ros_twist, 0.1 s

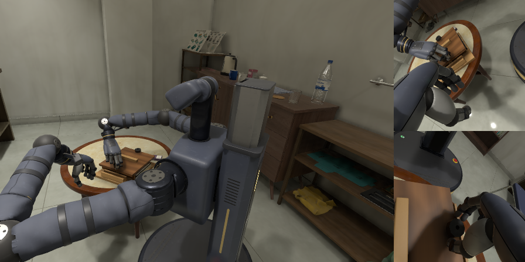R 525 -61 552, -1 2 -100, -87 48 2, 42, tips 15 19 124, 24 75 125, 6 75 125, -10 40 66, -21 39 59. L 432 183 647, 0 0 -100, -10 99 0, 36, tips 15 -21 124, 21 -72 126, 4 -72 126, -12 -73 122, -28 -75 109. Base. Camera -225 621 1199, 38 -83 -41, -89 -45 9

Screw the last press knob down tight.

right_twist: {linear: {x: -0.003, y: -0.001, z: -0.003}, angular: {x: 0.05, y: -0.01, z: 2.01}}
right_gripper: {position: 0.029}
right_thumb: {thumb_x: 0.000, thumb_y: 0.010, thumb_z: 0.000}
right_index: {index_x: 0.000, index_y: 0.000, index_z: 0.000}
right_middle: {middle_x: 0.000, middle_y: 0.000, middle_z: 0.000}
right_ring: {ring_x: 0.000, ring_y: 0.000, ring_z: 0.000}
right_little: {little_x: 0.000, little_y: 0.000, little_z: 0.000}
left_twist: {linear: {x: 0.000, y: 0.000, z: 0.000}, angular: {x: 0.00, y: 0.00, z: 0.00}}
left_gripper: {position: 0.036}
left_thumb: {thumb_x: 0.000, thumb_y: 0.000, thumb_z: 0.000}
left_index: {index_x: 0.000, index_y: 0.000, index_z: 0.000}
left_middle: {middle_x: 0.000, middle_y: 0.000, middle_z: 0.000}
left_ring: {ring_x: 0.000, ring_y: 0.000, ring_z: 0.000}
left_little: {little_x: 0.000, little_y: 0.000, little_z: 0.000}
cmd_vel: {linear: {x: 0.000, y: 0.000}, angular: {z: 0.00}}
